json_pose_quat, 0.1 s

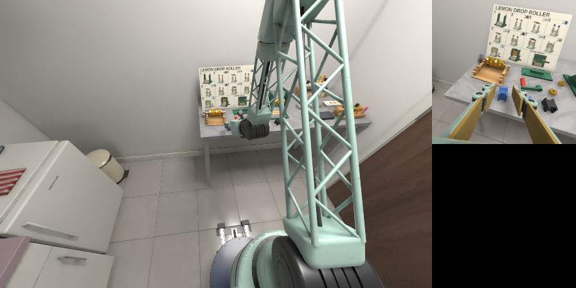R 776 12 81, 79 12 -59, 15 -99 0, 50. Base. Camera 57 201 742, 64 -8 -76, -12 -99 0
{"arm": {"position": [0.776, 0.012, 0.081], "rotation": [0.035, -0.891, -0.066, -0.449], "gripper": 0.050}, "base": [0.000, 0.000, 0.000]}

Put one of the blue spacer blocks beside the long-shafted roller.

{"arm": {"position": [0.785, 0.013, 0.066], "rotation": [0.036, -0.890, -0.066, -0.450], "gripper": 0.048}}
